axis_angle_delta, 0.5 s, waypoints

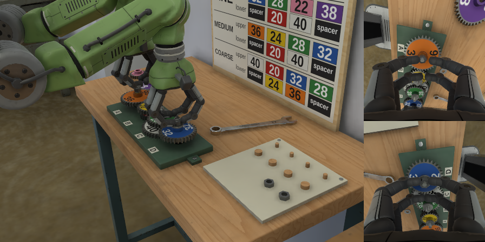R 418 -174 60, 0 0 -100, -100 9 1, 11, tips 19 -13 129, 18 14 130, -18 7 127, -18 -7 127. L 422 31 77, 0 0 -100, 99 16 1, 15, tips 17 15 131, 18 -16 131, -18 -9 127, -18 9 127. Base. Camera 93 -863 466, 39 79 -47, 88 -47 -7

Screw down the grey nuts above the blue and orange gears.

right position: 1.4 -1.0 0.1; rotation: 0.00 0.00 -1.00 66.2; gripper: 0.0; thumb: -0.1 1.1 -0.6; index: 0.0 -2.1 -1.3; middle: 0.0 -1.3 -0.7; ring: 0.0 1.3 -0.8
left position: 2.9 12.0 3.4; rotation: 0.02 0.00 1.00 6.9; gripper: 5.5; thumb: 0.1 2.0 0.4; index: 0.0 -2.0 0.4; middle: 0.0 -2.6 0.8; ring: 0.0 2.6 0.8
base: 0.0 0.0 0.0
